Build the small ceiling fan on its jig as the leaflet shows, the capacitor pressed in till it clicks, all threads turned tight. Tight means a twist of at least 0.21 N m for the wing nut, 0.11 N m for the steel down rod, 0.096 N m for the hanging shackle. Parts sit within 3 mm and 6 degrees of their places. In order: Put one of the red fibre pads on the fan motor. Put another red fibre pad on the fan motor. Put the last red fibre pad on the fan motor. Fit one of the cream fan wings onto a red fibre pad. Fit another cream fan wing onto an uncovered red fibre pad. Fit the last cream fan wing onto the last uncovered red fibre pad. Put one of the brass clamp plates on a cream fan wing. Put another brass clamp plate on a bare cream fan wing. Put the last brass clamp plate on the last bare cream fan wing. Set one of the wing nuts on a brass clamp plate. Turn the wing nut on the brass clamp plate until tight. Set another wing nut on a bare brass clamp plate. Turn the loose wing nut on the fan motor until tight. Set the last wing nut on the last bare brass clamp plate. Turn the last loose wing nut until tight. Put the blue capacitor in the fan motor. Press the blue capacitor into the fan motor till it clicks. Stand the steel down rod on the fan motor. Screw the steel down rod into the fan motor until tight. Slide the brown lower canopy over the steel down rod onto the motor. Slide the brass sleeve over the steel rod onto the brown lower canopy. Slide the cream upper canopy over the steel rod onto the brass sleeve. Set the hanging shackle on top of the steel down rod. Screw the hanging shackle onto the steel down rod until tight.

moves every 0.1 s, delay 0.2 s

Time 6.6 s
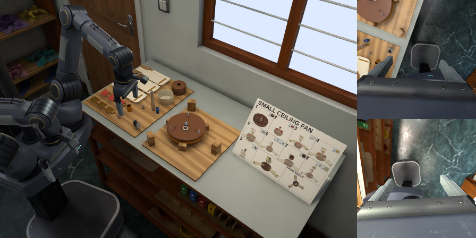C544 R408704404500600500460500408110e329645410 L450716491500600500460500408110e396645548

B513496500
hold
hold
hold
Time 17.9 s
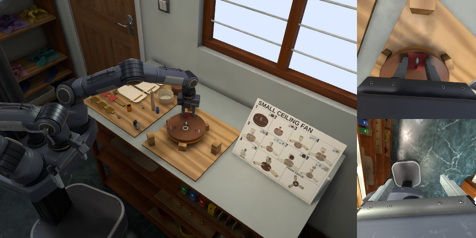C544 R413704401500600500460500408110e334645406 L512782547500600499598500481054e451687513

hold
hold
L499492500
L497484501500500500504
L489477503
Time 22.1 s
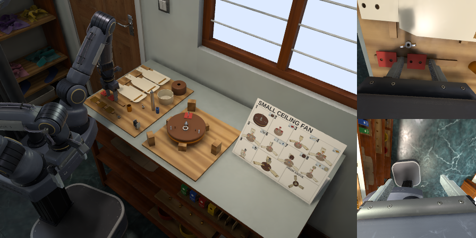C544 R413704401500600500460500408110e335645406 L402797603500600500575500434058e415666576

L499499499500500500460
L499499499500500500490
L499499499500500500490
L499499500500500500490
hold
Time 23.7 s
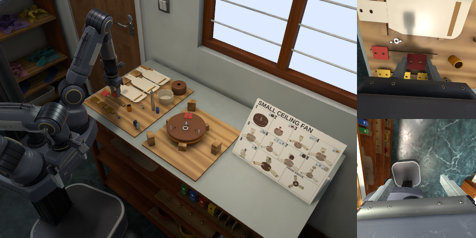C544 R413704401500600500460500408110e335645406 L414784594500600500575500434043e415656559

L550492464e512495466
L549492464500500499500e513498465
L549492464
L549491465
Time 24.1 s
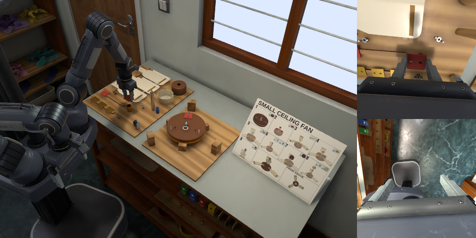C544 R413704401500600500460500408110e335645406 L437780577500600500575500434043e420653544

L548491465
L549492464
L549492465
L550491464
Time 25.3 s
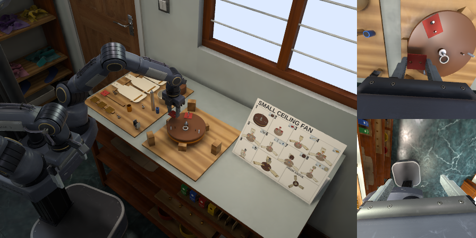C544 R413704401500600500460500408110e334645406 L500770532500600500575500434043e437669507

L542496470
L537499473500500499500e518530492
L530505479
L521510485
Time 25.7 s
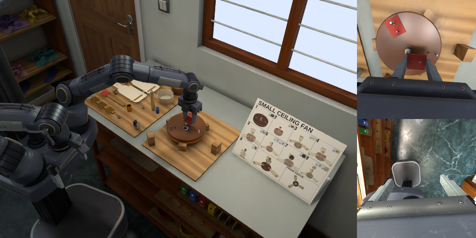C544 R413704401500600500460500408110e334645406 L516769521500600500575500434043e445681504

L511511493
L503510498
L500506500
hold
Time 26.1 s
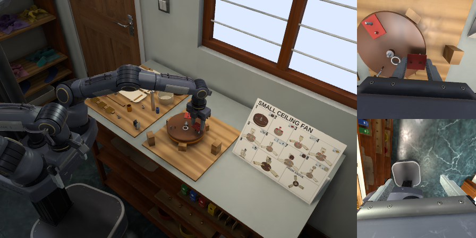C544 R413704401500600500460500408110e334645406 L522774517500600500575500434043e449688503

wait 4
L499499501
hold
hold
hold
L499500501
L499502501
L499504501
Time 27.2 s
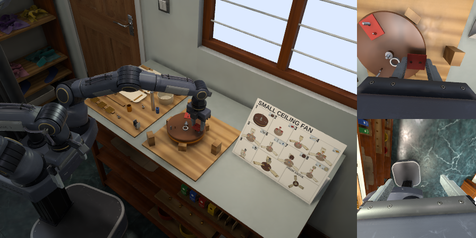C544 R413704401500600500460500408110e334645406 L522774517500600500575500434043e449688503

L500505501
L500506501
L499506500
L498505500
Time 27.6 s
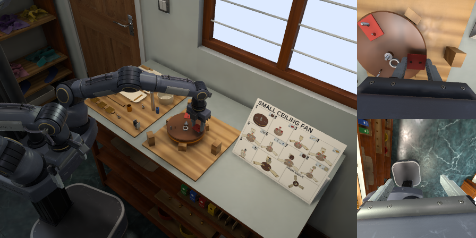C544 R413704401500600500460500408110e334645406 L522776518500600500575500434043e450690503

L499505500
L499505500
L499505500
L499505500
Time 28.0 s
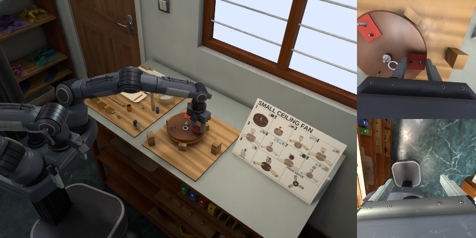C544 R413704401500600500460500408110e334645406 L522779518500600500575500434043e450691503

L499505501
L499505501
L499504500500500500511
hold
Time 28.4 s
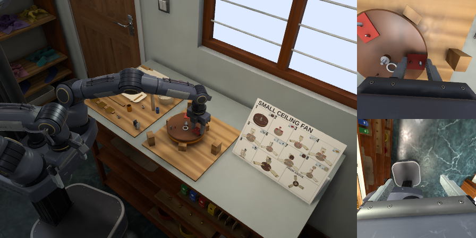C544 R413704401500600500460500408110e334645406 L522781518500600500575500434043e451692503

hold
hold
hold
hold
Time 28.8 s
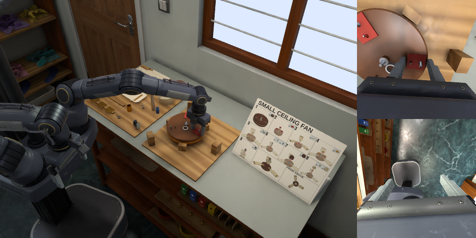C544 R413704401500600500460500408110e334645406 L522782518500600500575500434054e451692503

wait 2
L499492500
L498483501
L493471503
L485465506500499500500
L469470514500496500500e479466496
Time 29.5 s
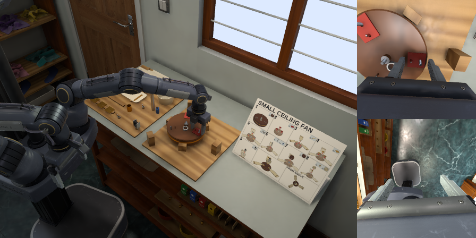C544 R413704401500600500460500408110e334645406 L521776518500600500575500434054e449688503

L454480521500492500500e473462495
L444492525500488500500
L442501526500486500500
L441506528500484501500
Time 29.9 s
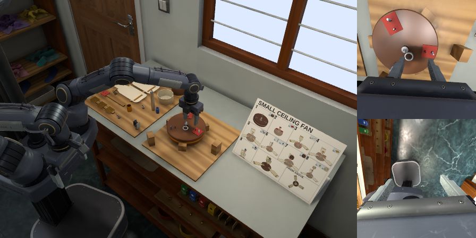C544 R413704401500600500460500408110e334645406 L508767524501600500580499440054e438672502

L442507529500483501500e480478504
L444507529500482501500
L443508531501480500500
L444508533501479500500
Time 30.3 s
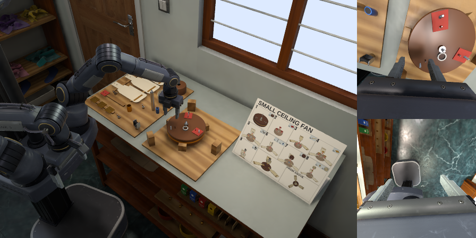C544 R413704401500600500460500408110e335645406 L481770537500600500593500463054e429662505

L445507533500479501500
L447507534500479501500
L447507536500478500500e494492521
L447507537500478500500
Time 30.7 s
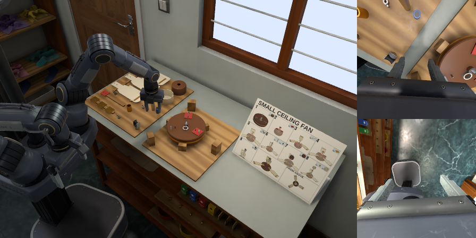C544 R413704401500600500460500408110e335645406 L458773551500600500600500494054e424656513

L447507538500478501500
L449507539500478501500
L451507540500479500500
L452507541501480500500
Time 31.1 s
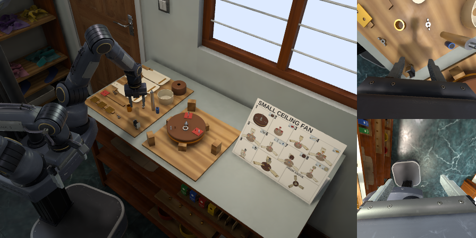C544 R413704401500600500460500408110e335645406 L437777567500600500597500525054e422653526

L453507542501480500500
L453507543500481501500
L455507544500482501500e504513542
L455508545500483500500e506517542
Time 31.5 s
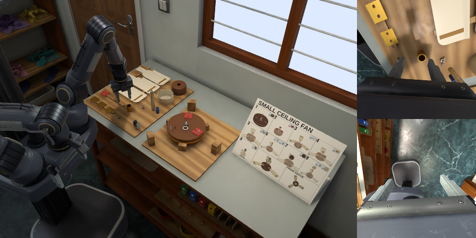C544 R413704401500600500460500408110e335645406 L417780584500600500585500552054e421654544

L457507544500485500500
L459507542501487500500
L465506537501490500500
L471506531500492500500
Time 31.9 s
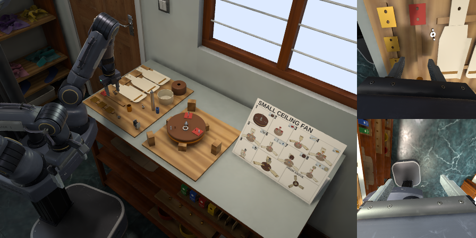C544 R413704401500600500460500408110e335645406 L400783602500600500572500569054e423662561

L477505524500494500500
L484506516
L490506509
L495503504
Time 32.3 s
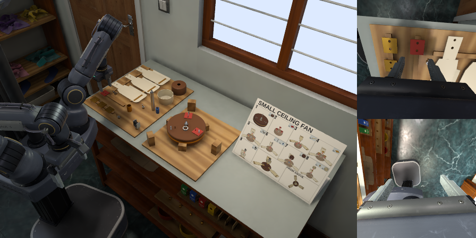C544 R413704401500600500460500408110e335645406 L390786613500600500566500575054e423669572

hold
L499499499500499500500
hold
hold
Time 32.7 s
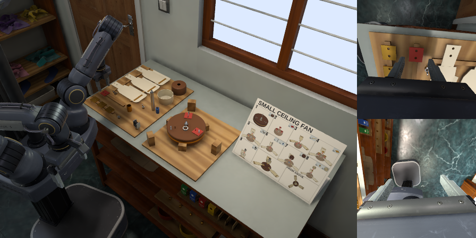C544 R413704401500600500460500408110e335645406 L389787614500600500566500575054e423670574

hold
hold
L500500500
L500500499
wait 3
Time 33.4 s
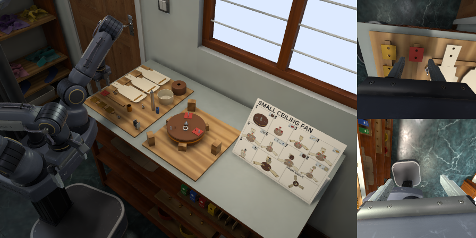C544 R413704401500600500460500408110e335645406 L389787614500600500565500576054e423670574

L498505500
L497512500
L497517501501501500500
L498519501
L499516500
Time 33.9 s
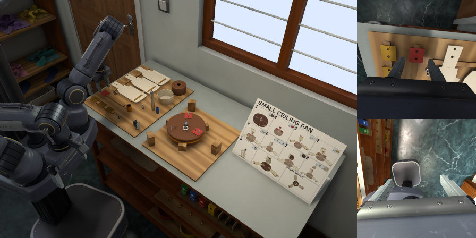C544 R413704401500600500460500408110e335645406 L389791614500600500566500576054e423673577

L499512500500500500460
L499505500500500500460
L499502499500500500460
hold
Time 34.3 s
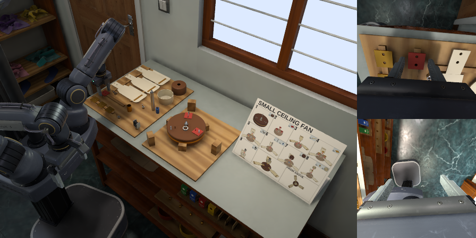C544 R413704401500600500460500408110e335645406 L389797614500600500566500575054e424677580

L499500500500500500460
L499499500500500500490
L499499500500500500490
L499499499500500500490
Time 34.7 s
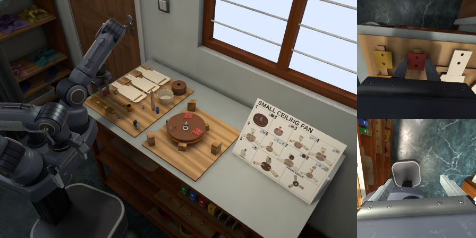C544 R413704401500600500460500408110e335645406 L389797614500600500566500575039e424677580

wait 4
L501493499
L504486496
L513483488500503500500e504483479
L523482478500507500500e504478471
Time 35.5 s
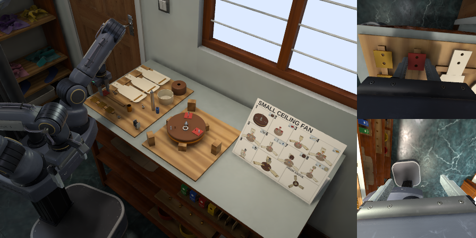C544 R413704401500600500460500408110e335645406 L389794614500600500566500575039e424675578

L534483469500513500500e503473463
L539486464500517500500
L543488460500522500500
L545489459500526500500
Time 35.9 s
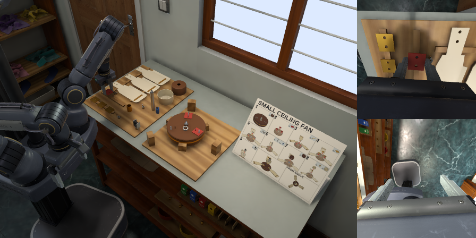C544 R413704401500600500460500408110e335645406 L402788602500600501578500563039e425665563

L545489460500528500500
L546489459499531500500
L545489460499532500500
L545489460500532499500e498491463
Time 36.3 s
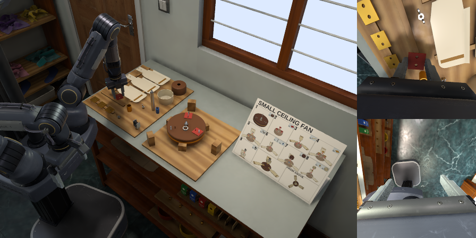C544 R413704401500600500460500408110e335645406 L419784587499600501594500533039e423656547

L544490461500532499500
L543490461499533500500
L543489461499533500500
L543489462500533500500
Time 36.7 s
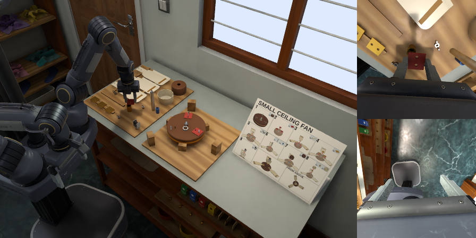C544 R413704401500600500460500408110e335645406 L438779571500600501599500487039e422653532

L544489461500533499500
L545490460499532499500
L546489459499531500500
L545489460500530500500
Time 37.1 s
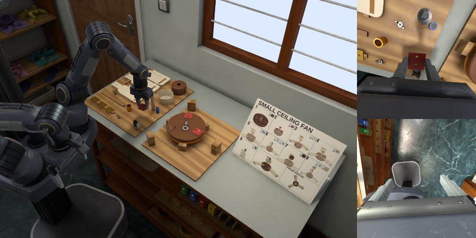C544 R413704401500600500460500408110e335645406 L456775554500600501582500443039e422653523

L544490461500527500500e509509480
L544491461500524499500e512512481
L540493464499520499500e513513483
L535497469499515500500e514514487
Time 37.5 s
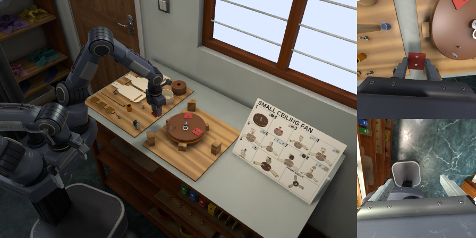C544 R413704401500600500460500408110e335645406 L478771535500600501548501412039e426657514

L527504476500510500500
L520509482500506500500
L510511491
L503510497
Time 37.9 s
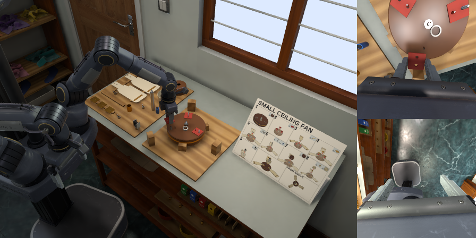C544 R413704401500600500460500408110e334645406 L490772524500600501533501405039e432663509

L499506500
hold
L499500501
hold
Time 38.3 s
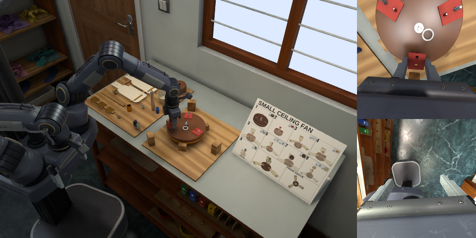C544 R413704401500600500460500408110e334645406 L491775523500600500532500405039e434665509

hold
hold
hold
L499499501
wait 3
L499501500
L499502500
L498504500500500501500
L498505500
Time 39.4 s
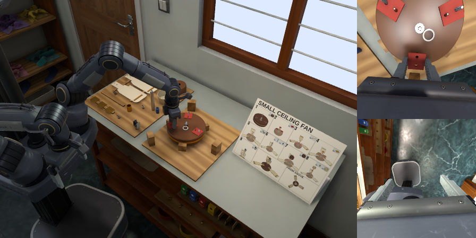C544 R413704401500600500460500408110e334645406 L491776524500600500532501405039e434665509

L499506500
L499506501
L499505501
L499505500
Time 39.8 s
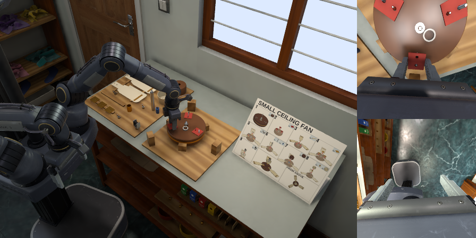C544 R413704401500600500460500408110e334645406 L491778524499600500532501405039e435667509

L499505500
L500505501
L499505501
L499504500500500500515
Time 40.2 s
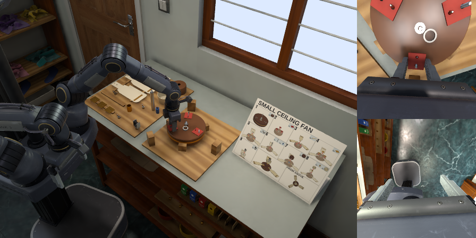C544 R413704401500600500460500408110e334645406 L491780524499600500532501405039e437668509

hold
hold
hold
L499500500
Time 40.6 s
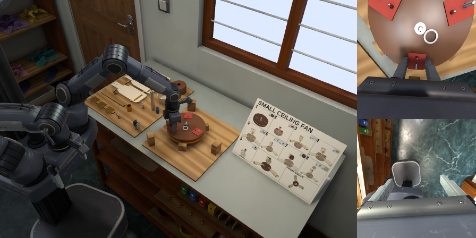C544 R413704401500600500460500408110e334645406 L491782524499600500533501405043e437669509

hold
hold
hold
L499492501
L497483502
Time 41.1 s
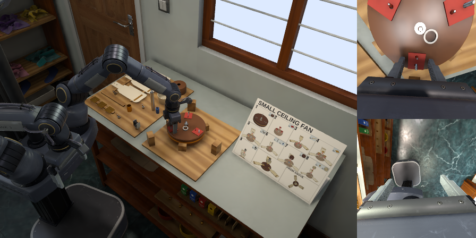C544 R413704401500600500460500408110e334645406 L491782523499600500532501405054e437669508

L489476508
L479475517500501499500
L466483528499504499500
L456492537500508500500e478477525
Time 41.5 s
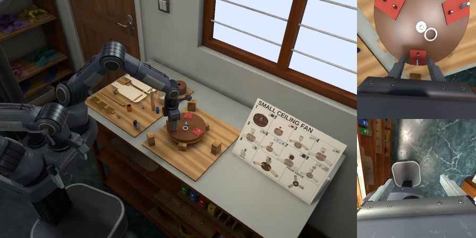C544 R413704401500600500460500408110e334645406 L488775526499600500532501405054e431662511

L452500541500510501500e481482528
L452503542500512500500e481484532
L453504544500514500500
L454503544500515500500
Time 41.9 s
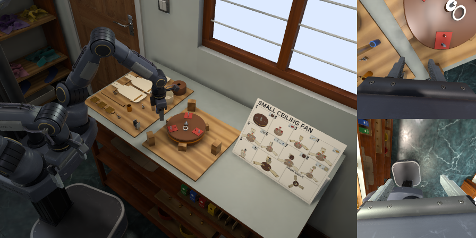C544 R413704401500600500460500408110e335645406 L471772541499600500521500402054e422653524

L455503545500515500500
L456504546500516500500
L457504548501517500500
L458504549501517500500
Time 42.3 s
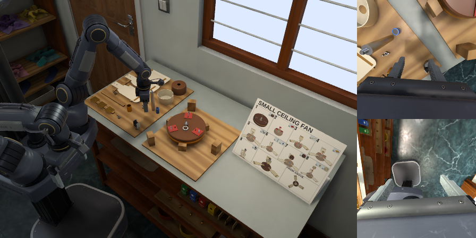C544 R413704401500600500460500408110e335645406 L452774559500600500500500400054e414649540

L460504550500517500500
L461504550500517500500
L462504552500518500500
L463504554500517500500
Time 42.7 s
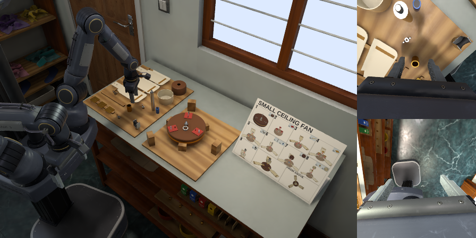C544 R413704401500600500460500408110e335645406 L435776580501600500475500403054e408650553

L465504554500516500500
L466504555501515500500
L468503555501514500500
L469504554500513500500
